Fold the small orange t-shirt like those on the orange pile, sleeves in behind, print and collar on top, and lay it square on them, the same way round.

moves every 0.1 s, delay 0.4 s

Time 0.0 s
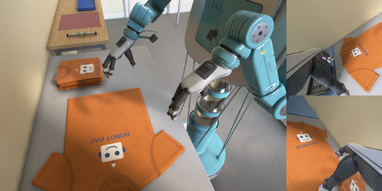C546 R480613399500600500414500449096t515488623i521606624m504606625e514585481 L533591333500600500586500551096t515512623i521394624m504394625e601597342

hold
B499503496
B496510485
B493520471
B490529457
B488537445
B487543437
B486547431
B485548429
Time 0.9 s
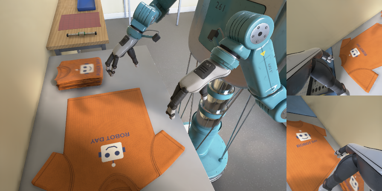C546 R483613402500600500411500454096t515488623i521606624m504606625e521585482 L532591333500600500589500546096t515512623i521394624m504394625e602597339

B485548430
B486545434
B488540440
B490533450
B492525463
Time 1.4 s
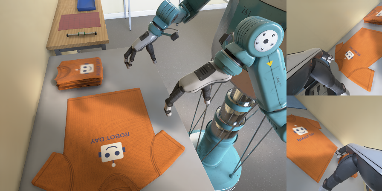C546 R502613412500600500402500478096t515488623i521606624m504606625e557585480 L532591332500600500598500522096t515512623i521394624m504394625e600597322

B495515477
B498506490
hold
hold
hold
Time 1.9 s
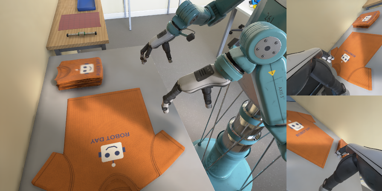C546 R518613415500600500400500497096t515488623i521606624m504606625e586585471 L531591332500600500600500503096t515512623i521394624m504394625e596597307

hold
hold
hold
R496501501t500502501i500498501m500497500 L497503498t500498501i500502501m500503500
R492503501500499500500t500508501i500492501m500492500 L494507496500499500500t500492501i500508501m500508500e500499490
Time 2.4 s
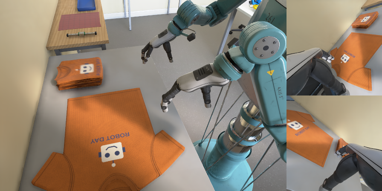C546 R518613416500600500400500498096t515488623i521606624m504606625e588585471 L531591332500600500600500502096t515512623i521394624m504394625e596597306

R487505501500498500500t500511501i500489501m500488500 L490512494500498500500t500489501i500511501m500512500e500498482
R483507501500497500500t500512500i500487500m500488500 L487515492500497500500t500488500i500513500m500512500e500497479
R479509502500497500500t500512500i500489500m500488500 L484520490500497500500t500488500i500511500m500512500e504498484
R475511502500497500500t500512500i500489500m500488500 L482523489500497500500t500488500i500511500m500512500e506500490
R474513502500496500500t500506500i500497500m500498500 L482526488500496500500t500494500i500503500m500502500
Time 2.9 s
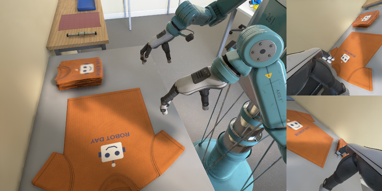C546 R516614416500600500400500497096t515491624i521602625m504603625e588584470 L530593331500600500600500503096t515509624i521398625m504397625e596597305

R475514501500496501500t501518499i500489499m500495499 L482526488500496501500t501482499i500511499m500505499
R476515501500496501500t500503500i500497500m500496500 L482527488500496501500t500497500i500503500m500504500
R477516501500496500500t500511500i500492500m500494500 L483527488500496501500t500489500i500508500m500506500
R478516501500496500500t499495500i500502500m500498500 L484527488500496501500t499505500i500498500m500502500
R479516500499496501500 L484527488500496500500
